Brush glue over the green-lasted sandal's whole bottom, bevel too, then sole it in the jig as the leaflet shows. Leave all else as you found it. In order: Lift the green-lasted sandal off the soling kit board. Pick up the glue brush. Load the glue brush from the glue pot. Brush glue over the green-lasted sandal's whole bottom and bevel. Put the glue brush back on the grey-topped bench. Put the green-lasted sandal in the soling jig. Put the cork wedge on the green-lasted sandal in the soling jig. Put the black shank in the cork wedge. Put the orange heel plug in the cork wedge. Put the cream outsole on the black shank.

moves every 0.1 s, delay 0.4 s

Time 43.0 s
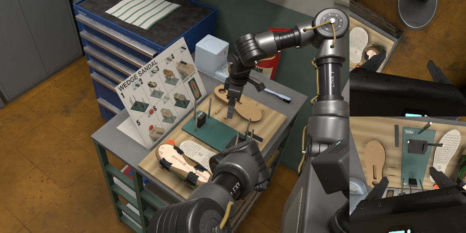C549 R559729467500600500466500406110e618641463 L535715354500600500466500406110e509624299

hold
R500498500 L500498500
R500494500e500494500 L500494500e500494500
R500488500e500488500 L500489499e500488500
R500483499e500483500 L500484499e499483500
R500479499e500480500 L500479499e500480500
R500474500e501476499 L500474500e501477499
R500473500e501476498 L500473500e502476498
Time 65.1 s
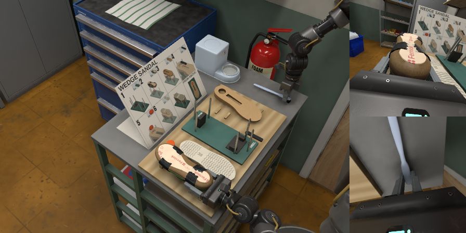C549 R632771521503600497564500577017e672656529 L518756407421506562562500579075e570728308

R457491512502493503500e468494500 L502470501501504501500
R449492515503491504500 L503468501501507501500e480487485
R446492515503491505500 L505466501502512502500
R446492514503491506500 L508464503502516502500
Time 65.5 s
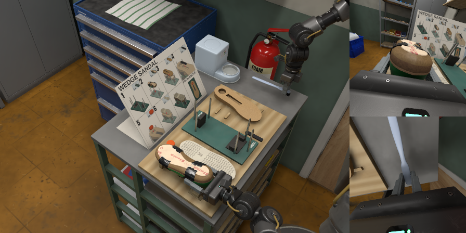C549 R626761523501600498562501579017e670651529 L518748407421506562562500579075e567726305

R447493515503490506500 L510467506502517502500
R447492517503489506500 L511470511502518502500
R448490520504487507500 L512476517502518502500
R451489522505484509500 L512481523501518502500
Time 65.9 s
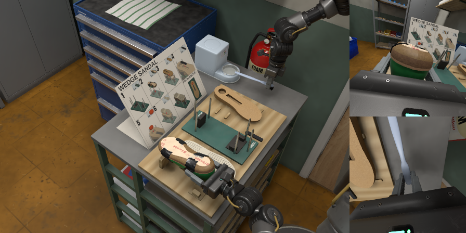C549 R604758529495600501551501586017e654650528 L520735407430505572572500570075e557718297

R459487525506481511500 L513486527501518502500
R467486528506478512500 L514488530502518502500
R478486528507477513500 L514491533502518502500
R486486527507476513500 L514492536501518501500e479488525
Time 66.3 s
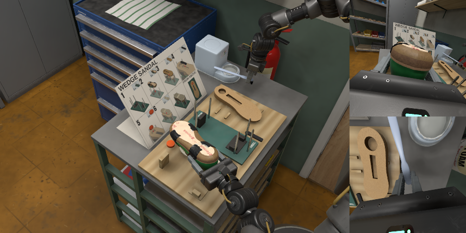C549 R582754536486599504535501594017e641650524 L524724413451503587587501549075e546708293

R495486527507476513500 L514494538501518501500e480489530
R501487526506476513500 L514496539502518501500e483491534
R507488523506477512500 L515497539502518501500
R510489519505480511500 L515496539501518501500
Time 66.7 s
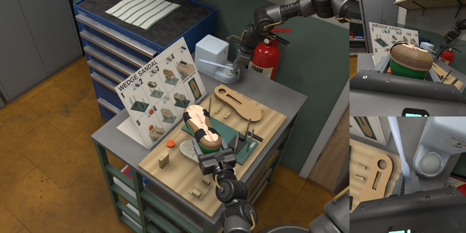C549 R569749547467594505503496600017e642649524 L530720426476502597597503524075e537703300

R509491514504486508500 L515496539501518501500
R506494508503491505500 L514496539502517501500
R502497503 L513497536502516501500
R501499501500499501500 L511497532501515501500
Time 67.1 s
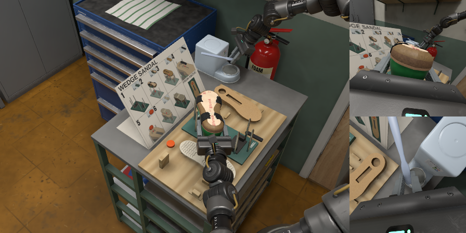C549 R569743558451587499471485594017e650649527 L536718443503501600600504497075e530699315

L508497524501512501500
L506497515501507500500
L504498507501503500500
hold
